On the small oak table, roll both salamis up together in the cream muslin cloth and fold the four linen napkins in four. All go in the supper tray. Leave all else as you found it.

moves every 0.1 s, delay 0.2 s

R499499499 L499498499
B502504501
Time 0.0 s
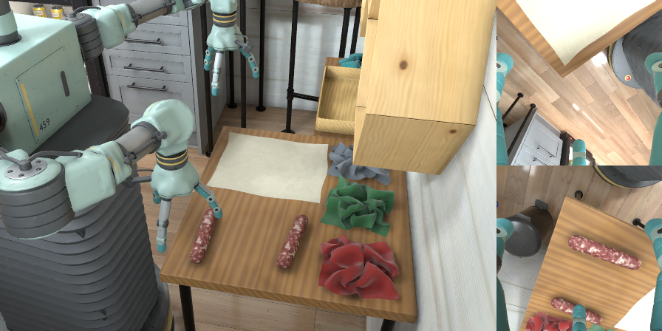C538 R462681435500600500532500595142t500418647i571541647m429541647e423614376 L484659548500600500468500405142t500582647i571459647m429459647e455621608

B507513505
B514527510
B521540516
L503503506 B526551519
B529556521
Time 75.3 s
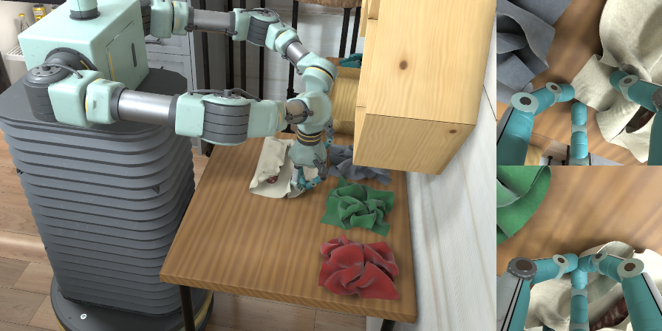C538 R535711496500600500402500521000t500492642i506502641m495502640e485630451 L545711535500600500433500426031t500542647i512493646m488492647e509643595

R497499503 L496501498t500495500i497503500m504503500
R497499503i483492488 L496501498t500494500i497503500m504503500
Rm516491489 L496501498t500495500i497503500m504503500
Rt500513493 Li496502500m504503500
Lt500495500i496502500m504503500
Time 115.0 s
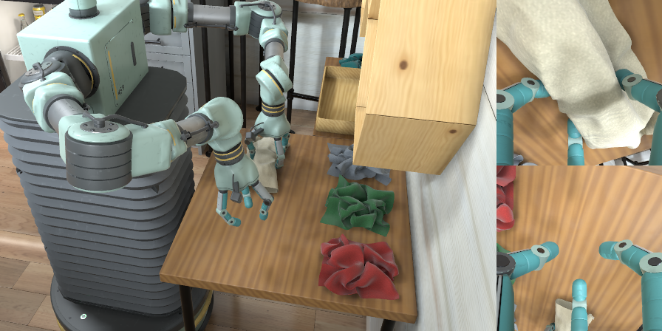C538 R498687444525597495414525545050t500467646i529516646m472517647e441610395 L515708522500600500402500521064t500549647i528478645m472477645e510636591

L500484503
L501483504499497500500
L501483505499496500500
L502483507500495500500
L502483508500494500500
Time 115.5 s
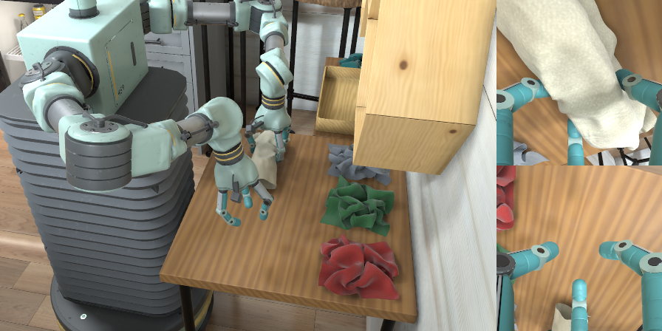C538 R498687444525597495414525545050t500467646i529516646m472517647e441610395 L515702523500600500402500520064t500549647i528478645m472477645e510632592

L503482508500494500500
L503483508500494500500
L503484507500494500500
L502486507500494500500
L501490505
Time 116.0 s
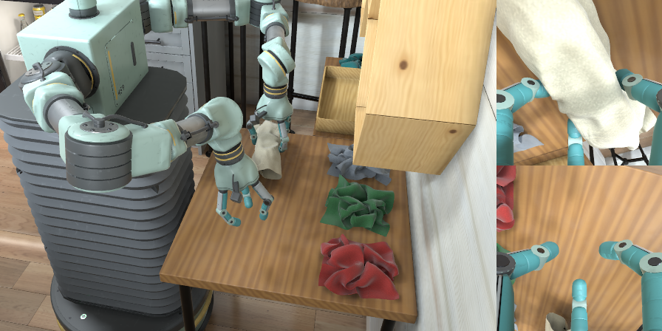C538 R498687444525597495414525545050t500467646i529516646m472517647e441610395 L516696526500600499401500513064t500549647i528478645m472477645e510628596

hold
hold
hold
hold
L504496505500493500500
L509493510500487500500
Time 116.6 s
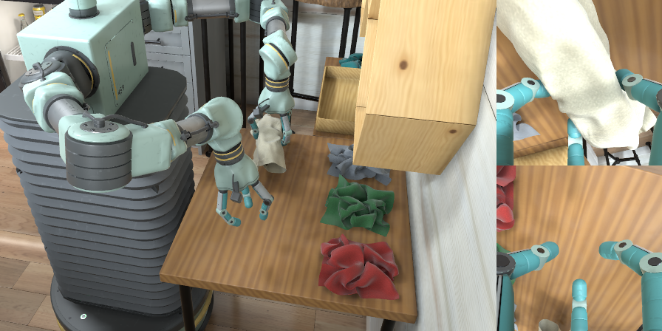C538 R498687444525597495414525545050t500467646i529516646m472517647e441610395 L517693527500600499400500507064t500549647i528478645m472477645e509626597

L513491514500481500500
L514490516500479500500e498502512
L515490516500478500500
L515490517500478500500
L515491517500478500500
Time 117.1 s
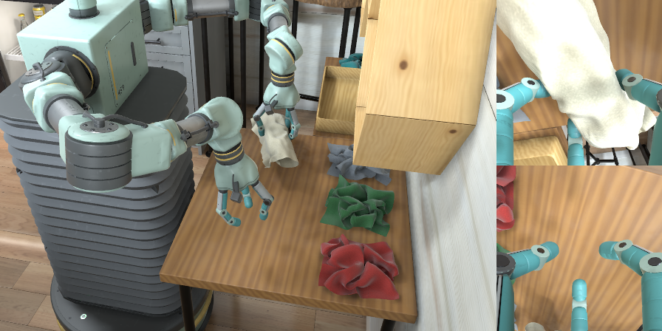C538 R498687445525597495414525545050t500467646i529516646m472517647e441610395 L521691531500600500401500487064t500549647i528478645m472477645e509626600

L515491517500478499500
L515491517499478499500
L515492518499478499500
L515492519499478499500
L515493519500479499500
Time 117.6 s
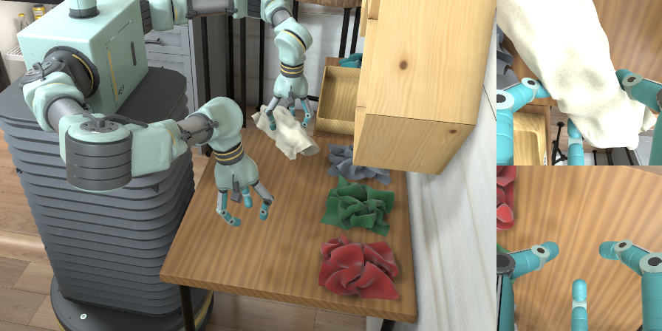C538 R498687445525597495414525545050t500467646i529516646m472517647e441610395 L528688538501600499410501457064t500549647i528478645m472477645e507626605

L515494519500479499500i493510498
L516494519500478499500
L516495519499478499500
L516496520499478499500m507511497
L516497521499478498500
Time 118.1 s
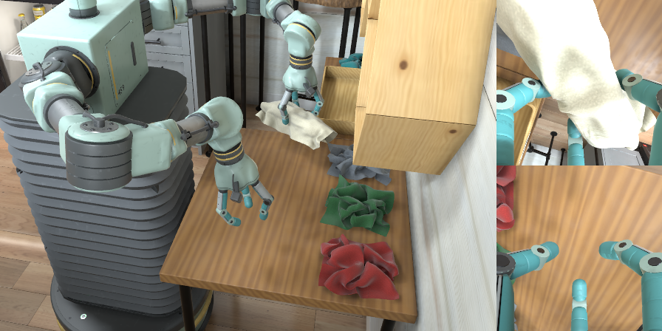C538 R498687445525597494414525545050t500467646i529516646m472517647e441610395 L535686545502600500427501432064t500549647i527478646m472478645e506626610

L516498521499478498500
L517498522499478498500t500482497
L517498523499478498500
L518498524499478497500
L518498525499478497500
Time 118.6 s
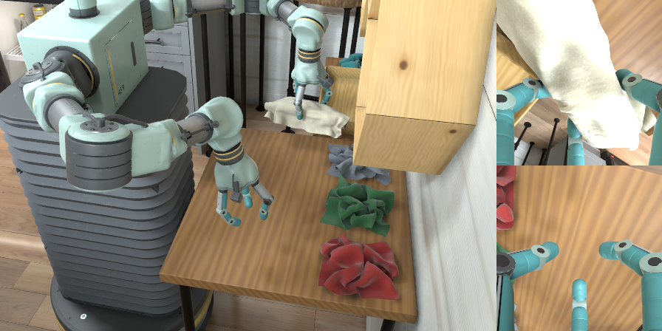C538 R498687445525597494414525545050t500467646i529516646m472517647e441610395 L541686553504600499449501414063t500549647i527478646m473478645e504627614

L518498526499478497500i494510497
L518498526498478496500e496507508
L518498527498478496500e496509508
L518498526498478496500
L518498527498478496500
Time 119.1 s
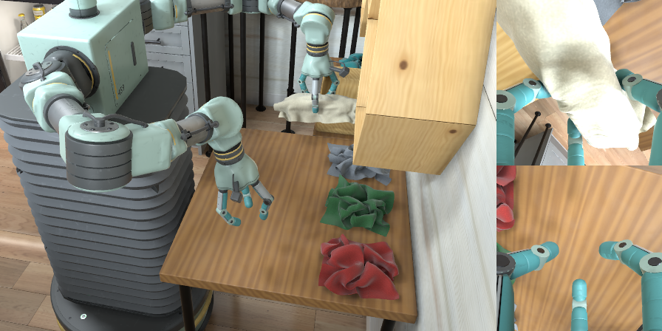C538 R498687445525597494414525545050t500467646i529516646m472517647e441610395 L551686564509600499481501402063t500549647i526478645m473478645e502628619

L518497526497478496500
L518498526497478495500
L517498525497478495500
L516498525497478495500
L516498524496478496500
